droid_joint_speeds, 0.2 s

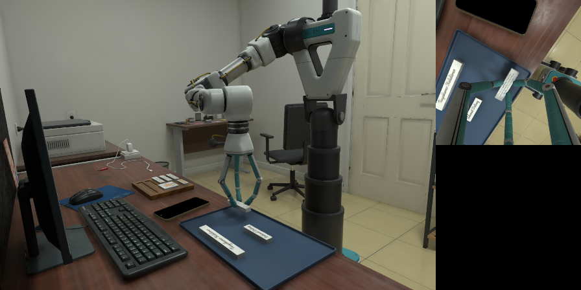R joints 57 25 -76 90 -120 89 69, 469 -10 42, 0 0 -100, -99 13 0, 25, tips 0 -20 199, 16 10 199, -15 10 199. Torso joints 412. Base. Camera 1015 524 355, -65 -74 -18, -74 67 -5

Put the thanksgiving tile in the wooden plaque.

[0.06, 0.45, 0.12, 0.23, 0.22, 0.04, -0.24, 0.94, 0.000, 0.000, 0.000, 0.000, 0.000, 0.000, 0.000, 0.000, 0.000, 0.000, 0.000, 0.000, 0.00]
